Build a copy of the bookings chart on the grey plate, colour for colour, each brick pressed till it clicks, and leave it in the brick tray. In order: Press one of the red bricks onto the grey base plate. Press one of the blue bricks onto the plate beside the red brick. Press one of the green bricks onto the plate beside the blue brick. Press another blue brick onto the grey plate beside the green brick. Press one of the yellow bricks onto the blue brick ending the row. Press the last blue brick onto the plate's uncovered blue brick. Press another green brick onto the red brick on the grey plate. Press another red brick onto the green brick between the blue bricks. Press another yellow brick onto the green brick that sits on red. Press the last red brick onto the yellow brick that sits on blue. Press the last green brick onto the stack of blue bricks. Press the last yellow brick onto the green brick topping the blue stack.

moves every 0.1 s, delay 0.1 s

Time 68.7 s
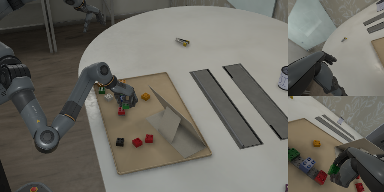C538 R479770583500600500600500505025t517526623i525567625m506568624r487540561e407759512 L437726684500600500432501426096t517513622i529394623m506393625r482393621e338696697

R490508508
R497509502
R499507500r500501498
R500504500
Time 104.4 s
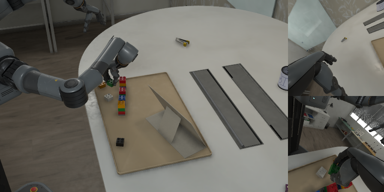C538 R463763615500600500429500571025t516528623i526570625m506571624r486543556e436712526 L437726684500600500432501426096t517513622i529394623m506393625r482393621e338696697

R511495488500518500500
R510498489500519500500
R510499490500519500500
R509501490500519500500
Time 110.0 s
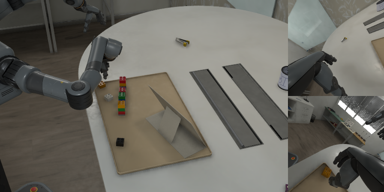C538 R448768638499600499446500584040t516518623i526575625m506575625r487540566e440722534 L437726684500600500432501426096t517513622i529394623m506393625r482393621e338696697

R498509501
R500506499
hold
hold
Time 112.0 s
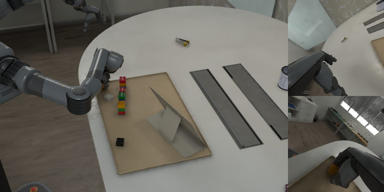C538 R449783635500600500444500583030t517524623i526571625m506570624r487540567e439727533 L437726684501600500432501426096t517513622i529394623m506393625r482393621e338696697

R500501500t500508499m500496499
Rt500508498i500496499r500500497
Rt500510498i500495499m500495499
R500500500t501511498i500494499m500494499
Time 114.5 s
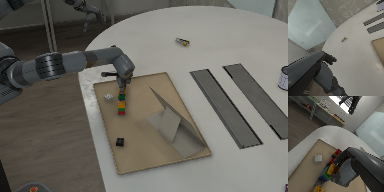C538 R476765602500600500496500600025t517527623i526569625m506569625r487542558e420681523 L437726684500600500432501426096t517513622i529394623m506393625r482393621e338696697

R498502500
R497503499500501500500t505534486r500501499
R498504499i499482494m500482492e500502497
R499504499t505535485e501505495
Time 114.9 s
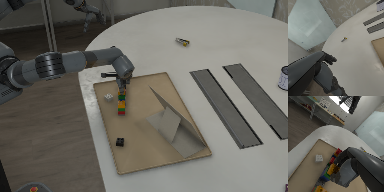C538 R475766601500600500497500600025t517527623i526569625m506569625r486543558e420681523 L437726684500600500432501426096t517513622i529394623m506393625r482393621e338696697

R500503500
hold
hold
R501501500
R502500500
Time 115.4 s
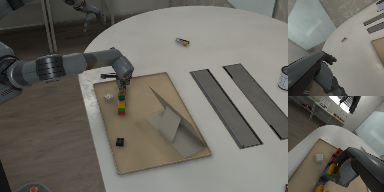C538 R475767601500600500497500600025t517527623i526569624m506568624r486543557e421682522 L437726684501600500432501426096t517513622i529394623m506393625r482393621e338696697

R502501500
R501502500
R500503500
R499505500
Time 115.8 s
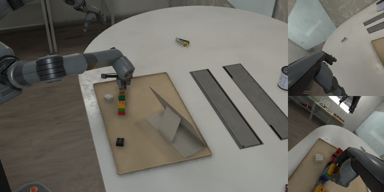C538 R476767601500600500497500600025t517527623i526569624m506568624r486543557e421683522 L437726684500600500432501426096t517513622i529394623m506393625r482393621e338696697

R500507500
R500509500
R500511500
R500512499
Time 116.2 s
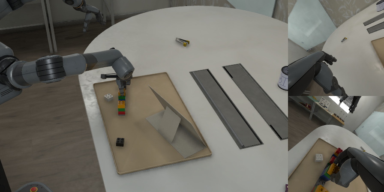C538 R476767602501600500497500600025t517527623i525568624m506568624r486543557e421683522 L436726684501600500432501426096t517513622i529394623m506393625r482393621e338696697

R500512499500500501500
hold
hold
hold
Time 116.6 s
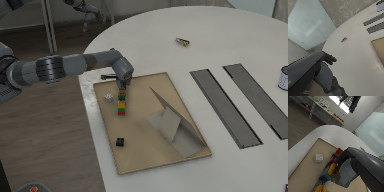C538 R475768602501600501497499600025t517526623i525568624m506567623r486543557e421684522 L436726684501600500432501426096t517513622i529394623m506393625r482393621e338696697

R500504499
R500501499
R500501500
R499500500500499500500
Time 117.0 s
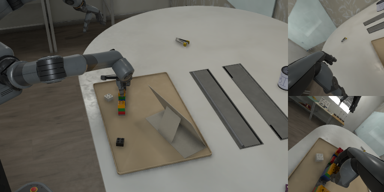C538 R475768602501600501497499600025t517526623i525568624m506567623r486543557e421684522 L437726684501600500432501426096t517513622i529394623m506393625r482393621e338696697

hold
R499501500
hold
R499502501
R499504500
R500505500
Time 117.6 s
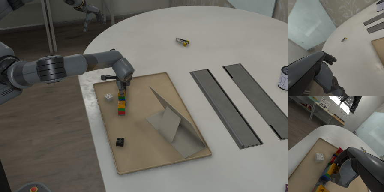C538 R475768602501600501496499600025t517526623i525568624m506567623r486543557e421684522 L437726684501600500432501426096t517513622i529394623m506393625r482393621e338696697

R500507500
R500509500
R500511500
R500512500
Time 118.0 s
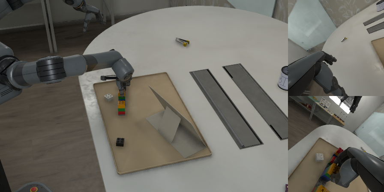C538 R475769602501600501496499600025t517526623i525568624m506567623r486543557e422684522 L436726684501600500432501426096t517513622i529394623m506393625r482393621e338696697

R500512500
hold
hold
hold
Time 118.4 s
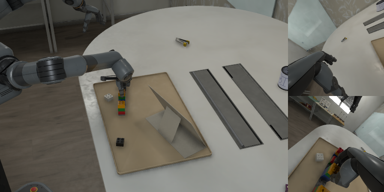C538 R475769602502600501496499600025t517526623i525567624m506567623r486543557e422684522 L436726684501600500432501426096t517513622i529394623m506393625r482393621e338696697

R500506500t503529490i499487497m500488496
R500501500t501510498i500496499m500496499
R500500500t500499500i500501500m500501500
Rt500499500i500501500
Rt500499500i500502500m500502500
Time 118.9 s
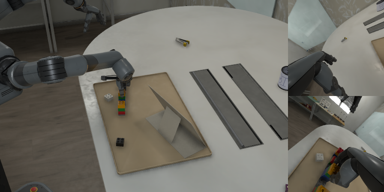C538 R475769602501600501496499600028t517524624i526569624m506568623r486543557e421684522 L437726684500600500432501426096t517513622i529394623m506393625r482393621e338696697

R499498500t500499500i500502500m500502500
R500490500t500494499i501506500m500506500r500499501
R502481499t500490500i501509501m500509501r500499505
R513474500t500493500i501506500m500507501 L500500500
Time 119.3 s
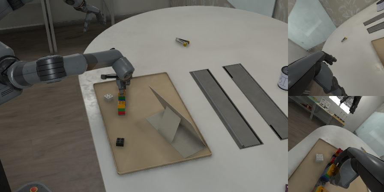C538 R475766602500600501496499600036t517520623i526573624m506572623r487542558e421683522 L437726684500600500432501426096t517513622i529394623m506393625r482393621e338696697

R524471500t500498500i500502500m500503501r500499505
R535472499t500496500i500505500m500505500r500499505
R541475498t500490500i501511500m500511500
R538479496499500501500t500488500i501512500m500512500r500499503 L501501500
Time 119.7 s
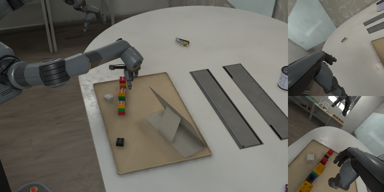C538 R487754601501600501496499600049t516514623i527580625m506579624r487541564e423687522 L437726684501600500432501426096t517513622i529394623m506393625r482393621e338696697

R530483496
R520488498t500496500
R511492499
R506495499
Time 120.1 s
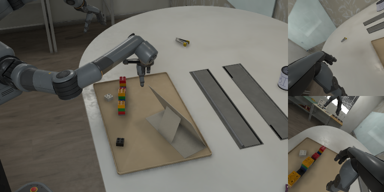C538 R499747600499600500496500600070t516503623i527590624m506590624r487540566e432701524 L437726684500600500432501426096t517513622i529394623m506393625r482393621e338696697

R503497500
hold
hold
R500500500
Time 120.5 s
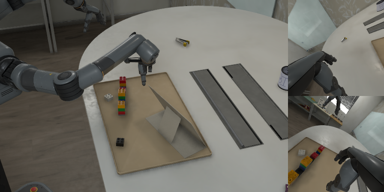C538 R500746600500600500496500600070t516503623i527590624m506590624r487540566e433703525 L437726684500600500432501426096t517513622i529394623m506393625r482393621e338696697

hold
hold
hold
hold
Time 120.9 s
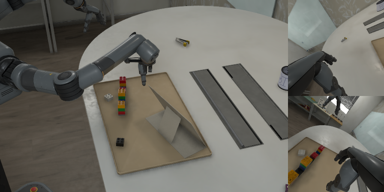C538 R500746600500600500496500600070t516503623i527590624m506590624r487540566e433704525 L437726684500600500432501426096t517513622i529394623m506393625r482393621e338696697

hold
hold
hold
hold
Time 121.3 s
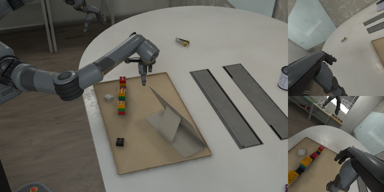C538 R500746600500600500496500600070t516503623i527590624m506590624r487540566e433703525 L437726684500600500432501426096t517513622i529394623m506393625r482393621e338696697

done
